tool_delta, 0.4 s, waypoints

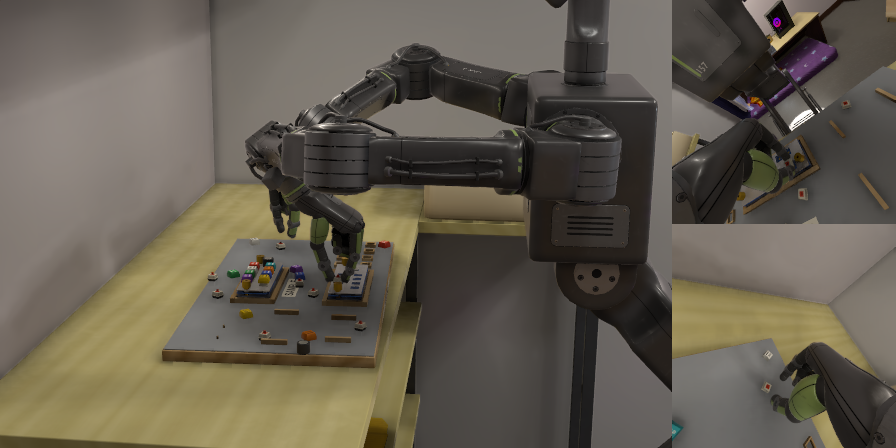R -92 524 1953, 0 100 -1, -51 1 86, 13, tips 15 27 124, 15 66 125, 6 43 74, -10 40 66, -21 39 60. L 2 522 1666, 0 100 0, -99 0 10, 1, tips 15 -35 124, 16 -58 126, 7 -45 65, -10 -42 58, -22 -41 52. Base. Camera 581, 0 26 97, 100 0 0

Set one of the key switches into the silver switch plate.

R500500500500499500501t500500500i499500500m500500501r500500500l501500500 L502498508500499502499t501493498i501507498m500500500r500501501l501501500 B500499500
